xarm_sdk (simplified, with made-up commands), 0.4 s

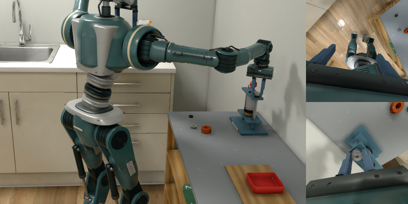R 517 -482 1024, -1 0 -100, -37 93 0, 27. L 260 126 1270, 0 0 -100, 0 -100 0, 110. Base. Camera -1093 -1340 1626, 68 64 -36, 69 -72 4
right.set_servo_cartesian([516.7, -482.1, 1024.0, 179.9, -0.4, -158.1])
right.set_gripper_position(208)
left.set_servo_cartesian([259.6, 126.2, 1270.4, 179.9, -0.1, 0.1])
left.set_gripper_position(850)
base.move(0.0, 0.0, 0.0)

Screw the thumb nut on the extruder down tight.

right.set_servo_cartesian([516.6, -482.0, 1024.0, 180.5, 0.2, -213.4])
right.set_gripper_position(0)
left.set_servo_cartesian([259.5, 126.4, 1270.4, 179.9, -0.1, 0.1])
base.move(-0.1, 0.0, 0.0)
